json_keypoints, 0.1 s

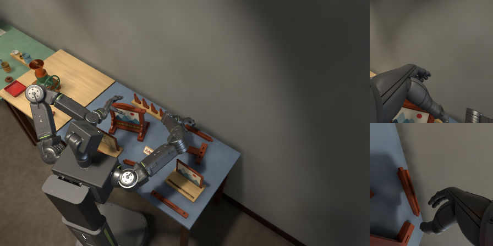R 629 -345 913, -16 -67 -73, 97 -23 0, 43, tips 13 12 105, 20 67 105, 5 68 105, -9 34 55, -18 33 50. L 439 2 1209, 56 -68 -47, -83 -50 -26, 81, tips 13 10 103, 18 -89 104, 3 -89 105, -11 -90 102, -24 -88 86. Base. Camera -470 -631 2523, 57 17 -81, 34 -94 4
{"right": {"points": [647.6, -264.7, 1000.2, 598.2, -337.4, 912.7, 659.1, -351.9, 912.9], "thumb": [12.8, 12.4, 104.6], "index": [19.6, 67.1, 105.2], "middle": [5.3, 68.0, 105.2], "ring": [-8.6, 33.6, 55.3], "little": [-17.9, 32.7, 50.0]}, "left": {"points": [372.2, 84.1, 1264.6, 397.9, -23.0, 1195.4, 481.0, 27.2, 1221.8], "thumb": [12.7, 10.3, 103.3], "index": [17.7, -89.0, 104.3], "middle": [3.3, -89.5, 105.3], "ring": [-10.5, -90.1, 102.1], "little": [-23.6, -87.9, 85.7]}, "base": [0.0, 0.0, 0.000]}

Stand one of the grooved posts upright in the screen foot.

{"right": {"points": [687.0, -263.5, 970.8, 636.4, -335.7, 883.3, 699.1, -350.8, 883.2], "thumb": [12.8, 10.2, 104.6], "index": [19.5, 67.9, 105.2], "middle": [5.3, 68.7, 105.2], "ring": [-8.7, 33.7, 55.3], "little": [-18.0, 32.4, 50.3]}, "left": {"points": [373.0, 84.3, 1264.2, 398.8, -22.8, 1195.0, 481.9, 27.3, 1221.5]}, "base": [-0.2, 0.0, 0.000]}
